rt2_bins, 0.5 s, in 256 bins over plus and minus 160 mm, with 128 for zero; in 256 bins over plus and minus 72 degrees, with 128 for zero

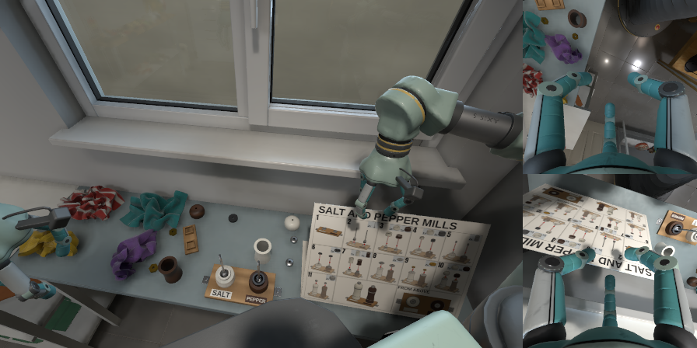R 323 -389 319, -15 2 -99, 70 71 -9, 49, tips 0 -32 146, 29 16 146, -28 17 146. L 373 238 380, 1 0 -100, -92 -40 0, 60, tips 0 38 147, 33 -19 147, -33 -19 146. Base. Head -21 44. Camera 102 -30 750, 67 -26 -70, -36 -93 0

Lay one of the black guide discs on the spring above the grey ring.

0 102 35 129 126 128 120 166 128 128 128 128 128 128 128 128 128 128 128 128 128 128 128 148 128 128 128 128 128 128 128 128 128 128 128 128 128 128
